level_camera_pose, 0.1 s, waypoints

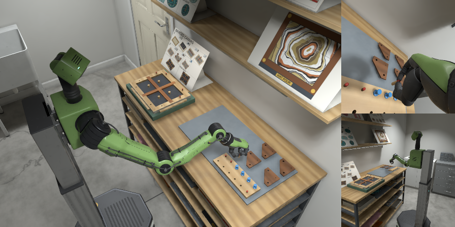R 280 1173 882, 13 96 -23, 97 -8 23, 0, tips 18 36 105, 19 54 108, 6 45 63, -10 43 56. Base. Camera 1294, -4 70 72, 100 6 0
R570793470513596477597492523000t500500500i500500500m500500500r500500500 B500500500

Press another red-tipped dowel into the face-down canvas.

R570793470513596476597493522000t501506496i502493496r500499500 B499500504
